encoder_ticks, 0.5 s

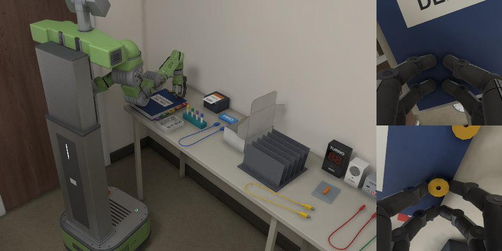R joints -13 27 51 22 37 -123 45, 626 -97 49, 2 -10 -99, 99 17 1, 22, tips 17 -19 146, 18 19 147, -18 5 146, -18 -8 146. L joints -21 -34 85 62 49 -132 129, 438 52 49, 12 -7 -99, -52 -85 0, 8, tips 18 12 147, 18 -12 147, -18 -12 147, -18 12 147. Torso joints 649. Base. Camera -1047 -1337 1198, 68 48 -55, 59 -81 2
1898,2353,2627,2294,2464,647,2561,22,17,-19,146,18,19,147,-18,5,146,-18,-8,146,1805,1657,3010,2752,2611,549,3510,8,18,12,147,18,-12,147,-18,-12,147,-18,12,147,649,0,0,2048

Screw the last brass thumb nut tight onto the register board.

1896,2365,2650,2276,2485,613,2568,40,18,-28,146,18,28,146,-18,22,146,-18,-23,146,1807,1655,2981,2766,2594,579,3489,8,18,12,147,18,-12,147,-18,-30,152,-18,31,152,648,0,0,2048
